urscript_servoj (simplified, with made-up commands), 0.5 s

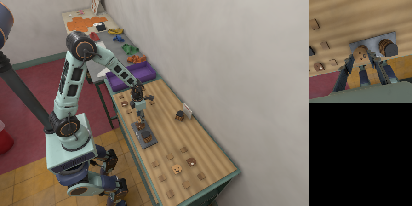R joints -15 27 -6 125 7 28 3, 414 66 114, 0 1 -100, 0 -100 -1, 50. Torso joints 386. Base. Camera 216 -612 995, 28 62 -73, 90 -44 -3
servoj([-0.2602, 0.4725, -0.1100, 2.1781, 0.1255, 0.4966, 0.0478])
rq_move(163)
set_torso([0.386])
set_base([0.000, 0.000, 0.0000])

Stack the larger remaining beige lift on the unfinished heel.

servoj([-0.2527, 0.4719, -0.1158, 2.1793, 0.1194, 0.4965, 0.0417])
rq_move(180)
